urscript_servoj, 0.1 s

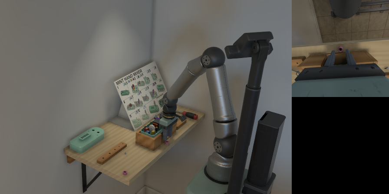R joints 24 17 8 131 -4 32 -12, 396 -105 46, 0 0 -100, 1 100 0, 34. Torso joints 528. Base. Camera -376 1331 1080, 48 -75 -44, -83 -55 4
servoj([0.4108, 0.2924, 0.1389, 2.2836, -0.0764, 0.5666, -0.2080])
rq_move(176)
set_torso([0.528])
set_base([0.000, 0.000, 0.0000])

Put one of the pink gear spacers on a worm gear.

servoj([0.4045, 0.3284, 0.1308, 2.2953, -0.0874, 0.5188, -0.1989])
